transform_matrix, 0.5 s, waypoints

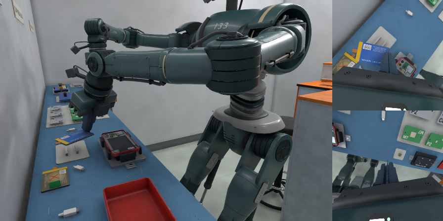R 443 -254 157, -1 0 -100, 45 -89 0, 9. L 538 -2 77, 23 -45 -86, -88 -47 1, 0. Base. Camera 592 629 290, -42 -86 -28, -90 44 -2
right matrix: 0.892 0.453 -0.008 0.443 0.453 -0.892 0.000 -0.254 -0.008 -0.004 -1.000 0.157; gripper: 0.009
left matrix: 0.407 -0.883 0.233 0.538 -0.760 -0.470 -0.449 -0.002 0.506 0.005 -0.863 0.077; gripper: 0.000
base: 0.000 0.000 0.000

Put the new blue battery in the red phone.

right gripper: 0.000
left matrix: -0.141 -0.986 -0.086 0.511 -0.853 0.165 -0.495 0.031 0.502 0.003 -0.865 0.077
